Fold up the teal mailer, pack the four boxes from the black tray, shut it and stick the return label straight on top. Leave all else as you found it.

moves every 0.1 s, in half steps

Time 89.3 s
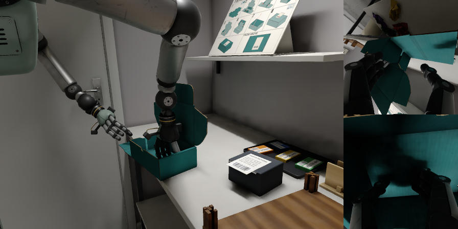C515 R492599445499600502445498583049t500466644i523533646m500533646r477533647e506485384 L444582485576556467514535593084t500555645i523453647m500454646r477454647e346480518

Rt500498503 L460510497502466499500t500491500i500505500m500505500r500505500
L460518499501466498500t500490500i500504500m500504500r500504500
L461528501501468498500t500490500
Rt500497503 L464540504501466498500t500499500m500502500r500502500e515544494
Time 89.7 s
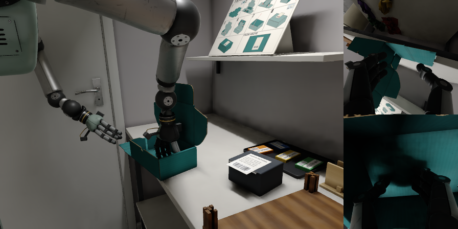C515 R492599445499600501445499583049t500467644i523533646m500533647r477533647e506485384 L434587486583555490488534593065t500544645i523462646m500462646r477462646e343483516

Ri500501501 L468552503499466498500t500492500i500507500m500507500r500507500
Rr500501500 L474558505499470498500t500498500i500501500m500501500r500501500
Rt500496502 L476564505502472499500t500497500i500501500m500501500r500501500
L479564506502472499500t500498500i500498500m500497500r500498500
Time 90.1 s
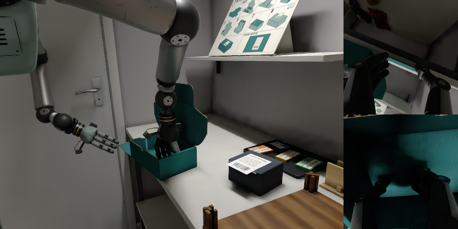C515 R492599445500600501445499583049t500467645i523533647m500533647r477533647e505485385 L427599488583554510467535588058t500540645i523465647m500465646r477465646e348497513

L478566504502472499500
Rt500495502r500499500 L479566506502472499500
L483560505500474500500i500499500r500499500
L490536503500484500500
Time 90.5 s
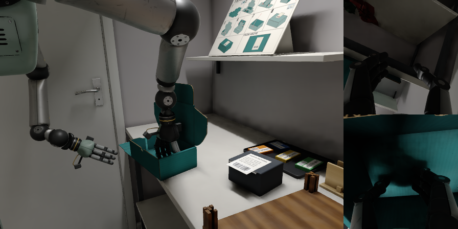C515 R492599445500600501445499583049t500466645i523533647m500533647r477533647e505485385 L422614490580554526450535579058t500539645i523464646m500463646r477464646e350512504

L498510501
Rt500495502
hold
Rt500494502
Rr500501500
Ri500502501 L504500501
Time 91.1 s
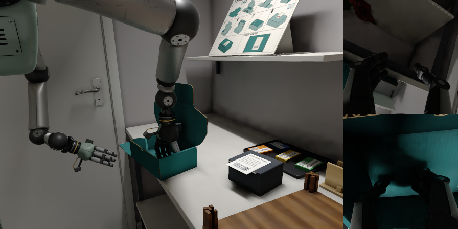C515 R492599445500600501445499583049t500466645i523532647m500533647r477533647e505485385 L422615490580554528449535578058t500539645i523463646m500463646r477463646e350514503

L506500500
hold
Rt500494502
Ri500503501
hold
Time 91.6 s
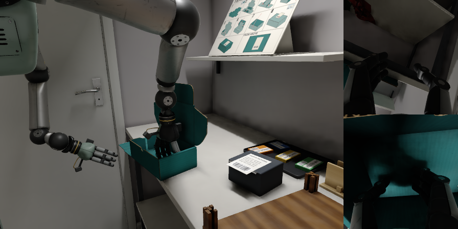C515 R492599445500600501445499583049t500466645i523532647m500533647r477533647e505485385 L422615490580554528449535578058t500539645i523463646m500463646r477463646e351514503

L520500513
Rt500493502m500501500 L556500536500498500500e525494516
L564486540
L538464522496500499500
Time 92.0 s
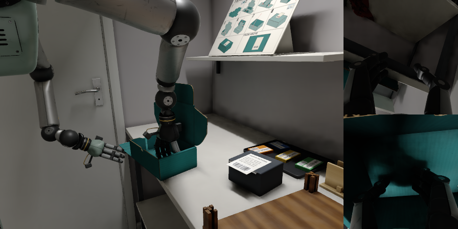C515 R492599445499600501445499583049t500466645i523532647m500533647r477533647e505485385 L432613496579553529448535578058t500539645i523463646m500463646r477463646e354512506

Ri500504501 L511450509489502497500
Rr500499500 L507444504482504497500
L515436502475506501500
L524428497468510503500
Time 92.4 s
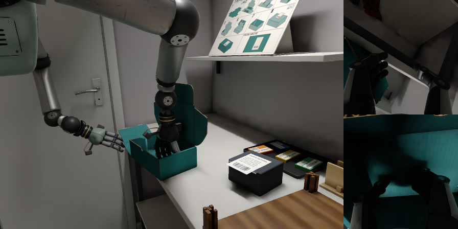C515 R492599445500600501445499583049t500466645i523532647m500533647r477533647e505485385 L433602497581556520450545574058t500539645i523463646m500463646r477464646e350500512

L534424488466514506500
Ri500505501 L544420479467516510500r500499500
L553422468470518513500
Rt500493503 L563428459474522518500
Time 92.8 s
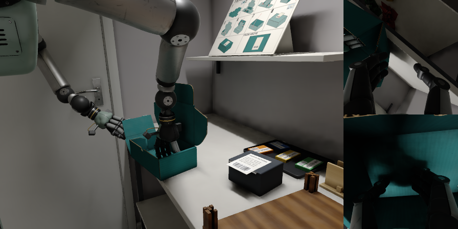C515 R492599445500600501445499583049t500466645i523532647m500533647r477533647e505485384 L444584491577564494455559567058t500539645i523464646m500463646r477463646e345482517

L566442454480522525500
L562458457488520529500
Rt500492502i500505501 L554472463497518532500i500498500e558502519
L548480471504516534500e573504522
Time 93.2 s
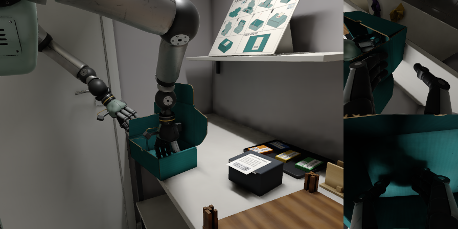C515 R492599445500600500445500583049t500466645i523532647m500533647r477533647e505485385 L455576482560578480453554570058t500539645i523464646m500463646r477463646e352479521

L539486482510514533500e578512517
L528492488510510526500e568512511
Ri500506501r500501500 L521496488508506521500i500496501e563506509
L521498486508504519500i500495501e564508506
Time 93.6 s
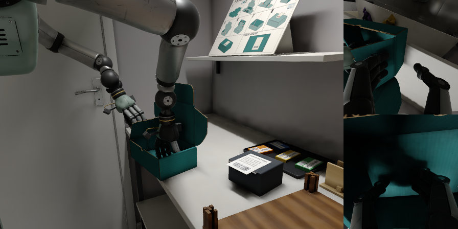C515 R492599445500600501445499583050t500466645i523532646m500533647r477533647e505485385 L460575479543588482450540576058t500539645i523467646m500463646r477463646e367480523

Rt500493502 L525500486506504519500i500493501
L533504484502504520500i500492501
Rm500499500 L534512482499504519500i500490501
L529518479501504518500i500489502
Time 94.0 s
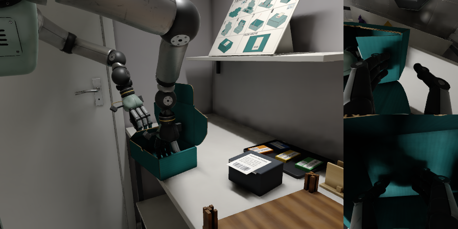C515 R492599445500600501445499583050t500466645i523532646m500533647r477533647e505485385 L465576476530594481448532579058t500539645i523467646m500463646r477463646e381482523

Ri500507501 L520524477503504516500i500489502
L515528479504502513500i500490501
L510524485505500509500
L506512492i500496500
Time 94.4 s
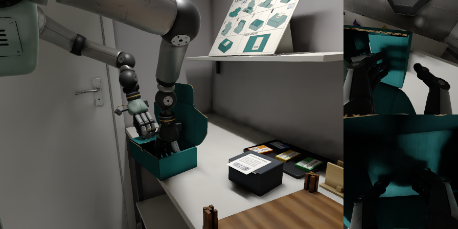C515 R492599445500600501445499583049t500466645i523534646m500533647r477533647e505485385 L467581473522596483447526580058t500539645i523457647m500463646r477463646e393485521

Li500499500
Rt500493502 Li500502500
Li500503500
Ri500505501 L505506494505500503500t500496500i500502500m500503500r500503500
L509514487510502505500t500493500i500506500m500507500r500507500
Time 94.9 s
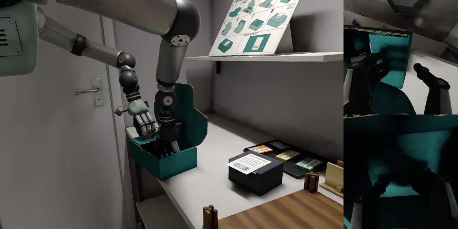C515 R492599445500600501445499583049t500466645i523534646m500533647r477533647e505485385 L467581473521596484446525580058t500538645i523457647m500463646r477463646e394486521

L511522486515502510500t500490500i500509500m500510500r500510500
L508530491518500513500t500488500i500511500m500511500r500512500
L503534497520500513500t500488500i500512500m500511500r500512500
L502532499523498514500t500494500i500512500m500498500r500505500
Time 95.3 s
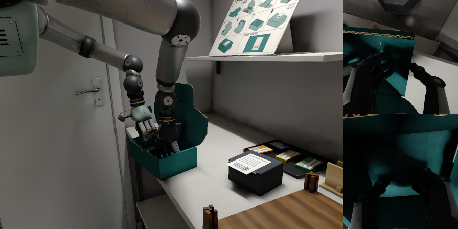C515 R492599445500600501445499583049t500466645i523534646m500533647r477533647e505485385 L469587471513599496445511583036t500527645i523468647m500474646r477475647e406489516

Rt500494501 L500526500523498516500t500500499i500512500r500505500
Ri500504501 L501524498523498516500t500495498i500501499m500502500r500502499e577504459
L502520499523496516500t500494498e577492459
Rt500494502m500500501 L501516502523498514500i500497500r500501500e575486457
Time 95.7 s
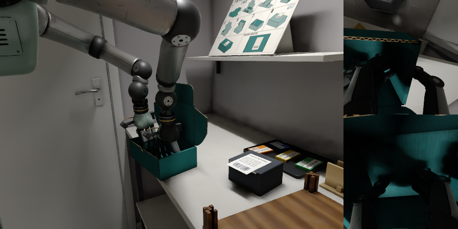C515 R492599445499600501445499583049t500466644i523534646m500533646r477533647e506485384 L468592471502599513444490582032t500524644i523474646m500475646r477479646e421490508

L501512502518498511500t500495499m500504500r500502500e562490461
L502508499514498511500t500495499i500501500r500503500
L502504499509498508500t500494499i500503499m500503499r500505499
Lt500493498m500503499r500505499
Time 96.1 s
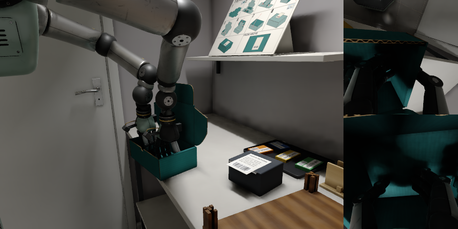C515 R492599445499600501445498583049t500467644i523535647m500534647r477533647e506485384 L468593472495597523444478580026t500522644i523474646m500478646r477479646e431488502

Lt500492498i500503499m500504499
Ri500501501 Lt500492498i500503500r500506499
Rt500492503m500498500 Lt500491498m500505499r500507499
L500504500498500499500t500490497i500503500m500506499r500508499
Ri500500501 L499502502494502495500t500489496i500504499r500509498e486492515
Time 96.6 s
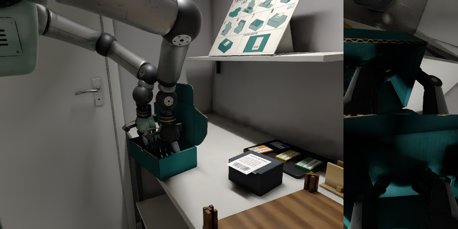C515 R492599445499600502445498583049t500467644i523534647m500534647r477533647e506485384 L468593471495597523444478580025t500521644i523477646m500478646r477480646e431488502

Rm500498500 L496502507490500495500t500487496i500504499m500507499
L496500507488500493500
Ri500501501 L497500505488500493500t500487496i500505499m500508498r500510497
L497500505490500493500i500506499m500510497r500512497
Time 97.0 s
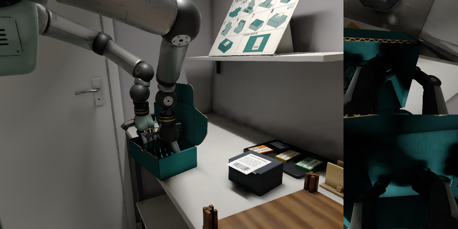C515 R492599445499600501445499583049t500466645i523533647m500533647r477533647e506485384 L468593472500599515444487582022t500518644i523477646m500478647r477480647e424487507

L497498505490502493500t500487495i500507498m500511496r500514496
Ri500501501 L497498505488502493500t500487495i500508498m500512496r500515495
L497498505488500493500e462490526
L495498506487500491500t500486494i500509497m500513496r500516494
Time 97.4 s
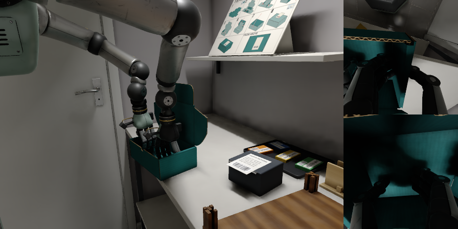C515 R492599445499600501445499583049t500466645i523533647m500532647r477533647e505485384 L467593473505600508444496583018t500516643i523479646m500480646r477481647e417486512

L497496505489500491500
L497496505490500493500t500486494i500508497m500512496r500515494
Rm500500499 L497496503488502493500t500486495i500507498m500512496r500515495
L497494503487502491500t500486494i500507498
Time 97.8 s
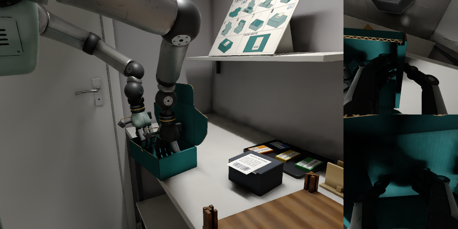C515 R492599445499600501445499583049t500465645i523533647m500532647r477533647e505485385 L467593474511599498445508583007t500511642i523484644m500486645r477486645e409485516

Rm500501500 L498492501487500491500t500487495i500506499m500510497r500513496
Rt500495502 L500492500489500491500t500486494i500505499m500510497r500514495
L500492500489502491500i500506499
Ri500501500 L500492500487502491500t500485493i500507498m500511496r500515494
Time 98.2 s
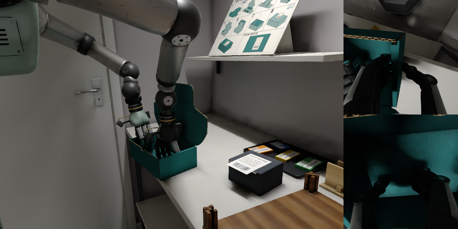C515 R492599445499600501445499583050t500465645i523533647m500533647r477533647e506485384 L466593474517598490447518583004t500509642i523486644m500487645r477488646e401485519

L500492500490500493500m500512495r500516493
Li500508497
hold
Ri500501501
hold
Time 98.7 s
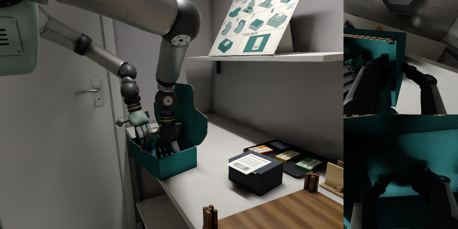C515 R492599445500600501445499583050t500466645i523533646m500533647r477533647e505485385 L466593474520597486448523582004t500509643i523487645m500488646r477488646e398485520

Rt500496502 L501496498506498505500
L503502497518498511500
L503504495526498517500
L505506494528496519500
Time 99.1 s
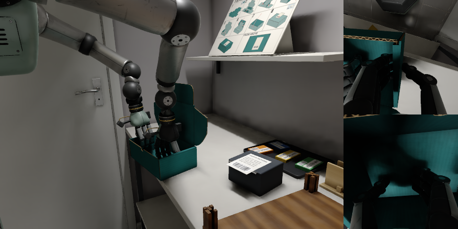C515 R492599445500600501445499583050t500466645i523533647m500533647r477533647e505485385 L466593474513599497446510583004t500509643i523487644m500488645r477488646e407486517

L505508496528496519500e588504458
L503508497528496519500
L503510497526496519500e584506446
L504510499526496517500m500509497r500514494e585496442
